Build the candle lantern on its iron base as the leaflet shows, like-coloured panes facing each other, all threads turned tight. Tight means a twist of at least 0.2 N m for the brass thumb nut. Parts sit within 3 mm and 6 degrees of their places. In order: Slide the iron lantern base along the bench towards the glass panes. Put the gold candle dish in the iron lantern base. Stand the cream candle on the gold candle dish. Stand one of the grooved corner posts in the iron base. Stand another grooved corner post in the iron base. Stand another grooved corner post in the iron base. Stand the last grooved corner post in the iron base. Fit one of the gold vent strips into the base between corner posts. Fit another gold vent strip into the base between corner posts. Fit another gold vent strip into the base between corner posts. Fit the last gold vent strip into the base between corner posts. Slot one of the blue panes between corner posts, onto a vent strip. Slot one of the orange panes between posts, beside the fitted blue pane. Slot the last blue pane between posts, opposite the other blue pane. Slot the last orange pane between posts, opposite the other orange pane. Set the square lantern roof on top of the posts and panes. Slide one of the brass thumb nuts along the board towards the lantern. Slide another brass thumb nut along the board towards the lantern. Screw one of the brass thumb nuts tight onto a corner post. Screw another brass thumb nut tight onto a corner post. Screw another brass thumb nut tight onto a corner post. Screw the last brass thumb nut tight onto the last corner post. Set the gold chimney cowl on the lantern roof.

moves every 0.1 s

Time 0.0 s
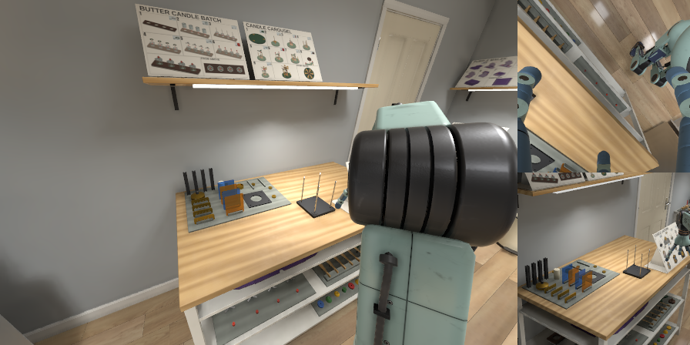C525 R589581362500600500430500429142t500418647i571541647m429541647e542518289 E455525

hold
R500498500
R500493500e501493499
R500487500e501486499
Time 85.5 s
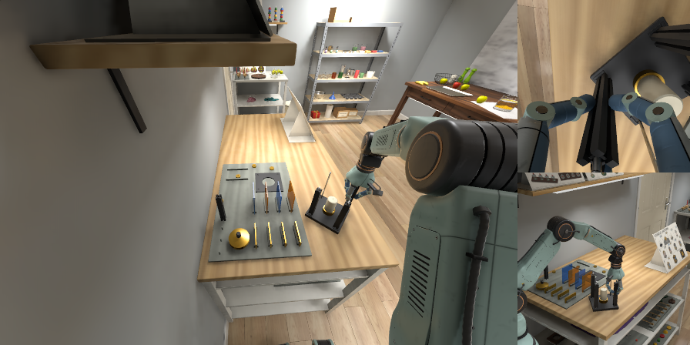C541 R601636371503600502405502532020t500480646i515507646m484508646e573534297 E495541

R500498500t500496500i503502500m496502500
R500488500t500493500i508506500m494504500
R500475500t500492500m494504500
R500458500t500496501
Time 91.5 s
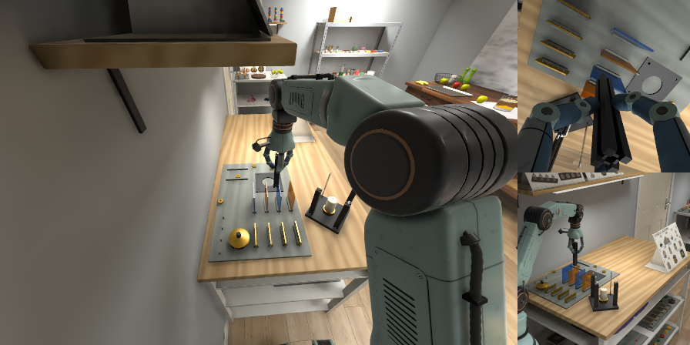C541 R524598372499600500506500600017t500486645i517509646m486507646e545526288 E495541

R540491508500539500500
R541492508500540500500
R540492509500540500500
R541493509500540500500
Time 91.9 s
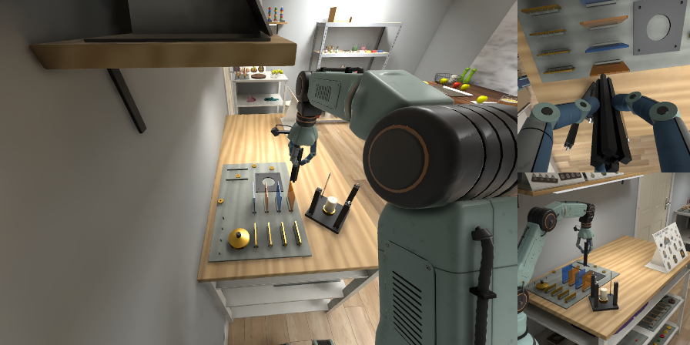C541 R542595376499600500562501579017t500486645i517509646m486507646e551526289 E495541

R540494508500539499500t500507497i481494491m518496491
R540494508500539499500
R540495508500539500500
R541496509500540500500
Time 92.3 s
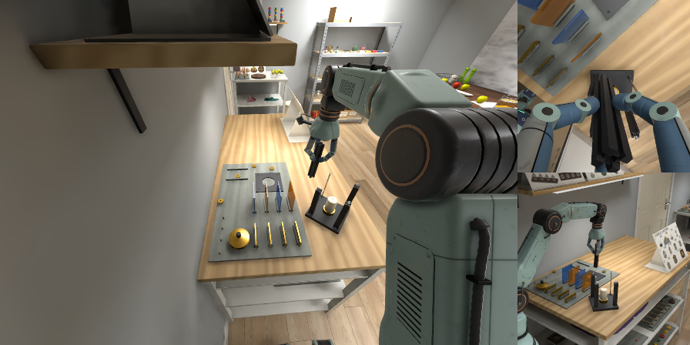C541 R559592379499600500595501531017t500486645i517509646m487508646e557528292 E496541

R540497509499539500500
R540498509500539500500
R537499508500537499500t500506497
R531501506500530499500
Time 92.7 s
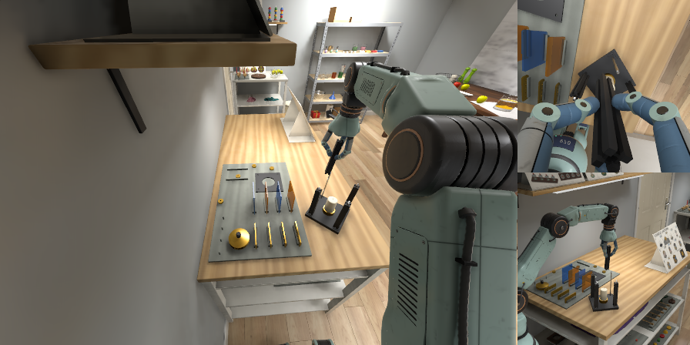C541 R576592383499600500597501475017t500486645i517509646m487508646e563532296 E495541

R521503504500521500500i480494490
R511502502500511500500
R503500501500503499500
hold
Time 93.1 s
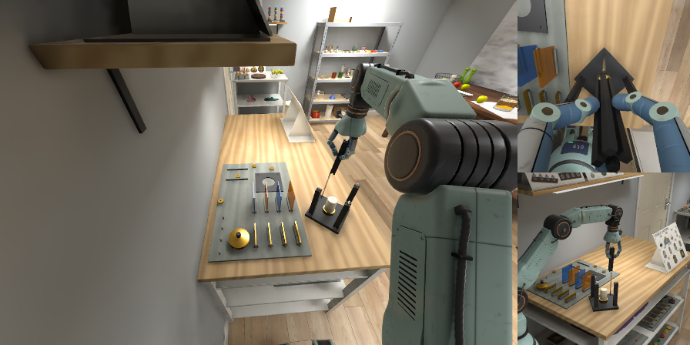C541 R580593384499600500592500461017t500486645i517509646m487508646e566534298 E495541

Rt501505497m518496491
R500500501500501500500
R497500507501508498500t501505498
R495500512501514496500t501505498
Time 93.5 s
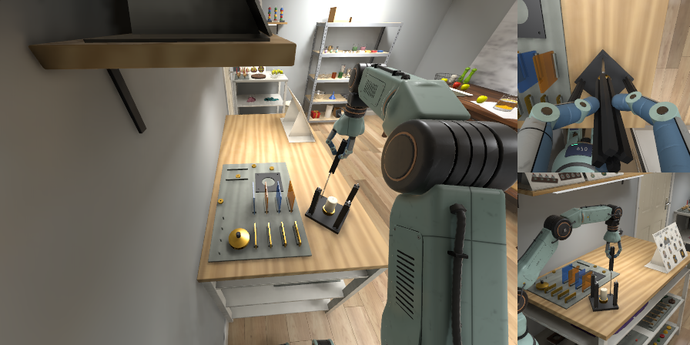C541 R579593386501600501589499454017t500486645i517509646m487508646e565535299 E495541

R495501509500510497500t501505498
R499503504t501505498
R500505500t501505498
R500507499t501505498i479495490
